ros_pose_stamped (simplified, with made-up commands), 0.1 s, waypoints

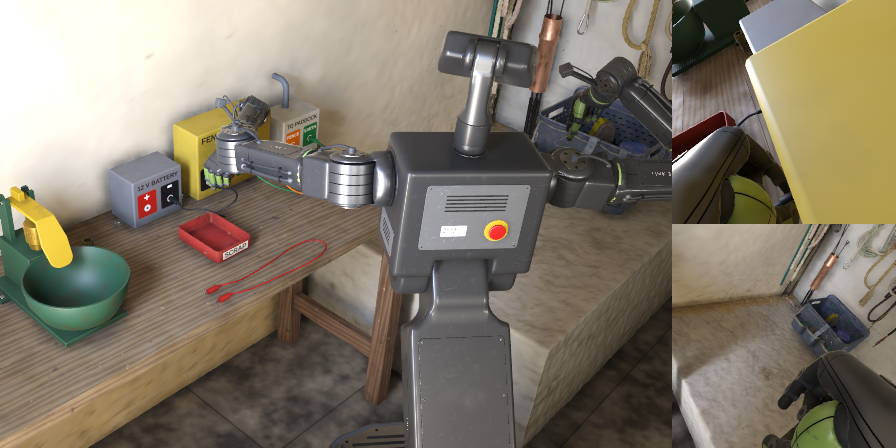R 342 -361 321, 5 16 -99, 95 -31 0, 15, tips 15 26 124, 15 69 125, 6 43 74, -10 40 66, -21 39 60. L 555 459 58, 26 1 -97, 65 -74 16, 2, tips 16 -35 124, 16 -58 126, 7 -45 63, -10 -43 56, -22 -42 51. Base. Camera -1332 509 1181, 82 -16 -55, -14 -99 8
right_pose: {position: {x: 0.3416, y: -0.3613, z: 0.3213}, orientation: {x: -0.807, y: -0.585, z: -0.070, w: 0.050}}
right_gripper: {position: 0.0146}
right_thumb: {thumb_x: 0.0150, thumb_y: 0.0261, thumb_z: 0.1244}
right_index: {index_x: 0.0152, index_y: 0.0686, index_z: 0.1252}
right_middle: {middle_x: 0.0058, middle_y: 0.0429, middle_z: 0.0737}
right_ring: {ring_x: -0.0099, ring_y: 0.0400, ring_z: 0.0660}
right_little: {little_x: -0.0215, little_y: 0.0388, little_z: 0.0597}
left_pose: {position: {x: 0.5551, y: 0.4585, z: 0.0578}, orientation: {x: 0.926, y: 0.355, z: 0.124, w: 0.040}}
left_gripper: {position: 0.0017}
left_thumb: {thumb_x: 0.0160, thumb_y: -0.0350, thumb_z: 0.1240}
left_index: {index_x: 0.0162, index_y: -0.0579, index_z: 0.1257}
left_middle: {middle_x: 0.0069, middle_y: -0.0454, middle_z: 0.0630}
left_ring: {ring_x: -0.0102, ring_y: -0.0427, ring_z: 0.0562}
left_little: {little_x: -0.0223, little_y: -0.0421, little_z: 0.0513}
base: {forward: 0.0000, left: 0.0000, turn_left: 0.000}

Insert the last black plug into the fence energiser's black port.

right_pose: {position: {x: 0.3409, y: -0.3610, z: 0.3216}, orientation: {x: -0.808, y: -0.582, z: -0.072, w: 0.050}}
right_gripper: {position: 0.0145}
right_thumb: {thumb_x: 0.0149, thumb_y: 0.0257, thumb_z: 0.1244}
right_index: {index_x: 0.0147, index_y: 0.0691, index_z: 0.1250}
right_middle: {middle_x: 0.0057, middle_y: 0.0431, middle_z: 0.0741}
right_ring: {ring_x: -0.0099, ring_y: 0.0401, ring_z: 0.0663}
right_little: {little_x: -0.0209, little_y: 0.0386, little_z: 0.0594}
left_pose: {position: {x: 0.5607, y: 0.4630, z: 0.0578}, orientation: {x: 0.926, y: 0.355, z: 0.125, w: 0.041}}
left_gripper: {position: 0.0009}
left_thumb: {thumb_x: 0.0168, thumb_y: -0.0423, thumb_z: 0.1219}
left_index: {index_x: 0.0173, index_y: -0.0503, index_z: 0.1234}
left_middle: {middle_x: 0.0069, middle_y: -0.0455, middle_z: 0.0630}
left_ring: {ring_x: -0.0106, ring_y: -0.0421, ring_z: 0.0558}
left_little: {little_x: -0.0219, little_y: -0.0421, little_z: 0.0515}
base: {forward: 0.0006, left: 0.0002, turn_left: -0.001}
